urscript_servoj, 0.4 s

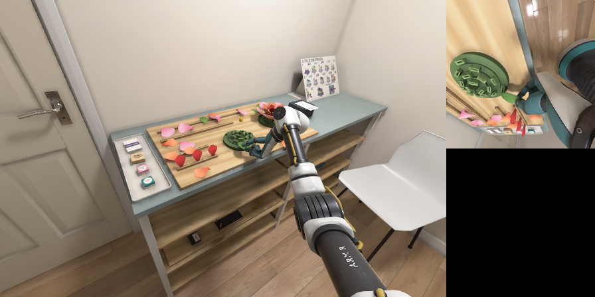R joints 57 33 64 58 -98 134, 664 -397 69, 69 68 -26, -24 -12 -96, 0, tips 15 43 124, 17 56 124, 6 45 63, -11 43 56, -22 42 51. Torso joints 253. Base. Head -24 30. Camera 133 -42 515, 73 -35 -59, -40 -91 4
servoj([1.0021, 0.5798, 1.1240, 1.0045, -1.7079, 2.3336])
rq_move(255)
set_thumb([0.015, 0.043, 0.124])
set_index([0.017, 0.056, 0.124])
set_middle([0.006, 0.045, 0.063])
set_ring([-0.011, 0.043, 0.056])
set_little([-0.022, 0.042, 0.051])
set_torso([0.253])
set_base([0.000, 0.000, 0.0000])
set_head([-0.4200, 0.5244])

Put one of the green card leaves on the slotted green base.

servoj([1.0009, 0.5748, 1.0980, 0.9974, -1.6907, 2.3120])
set_thumb([0.016, 0.049, 0.122])
set_index([0.017, 0.050, 0.122])
set_ring([-0.011, 0.043, 0.055])
set_little([-0.022, 0.041, 0.051])
set_base([0.000, 0.000, 0.0001])
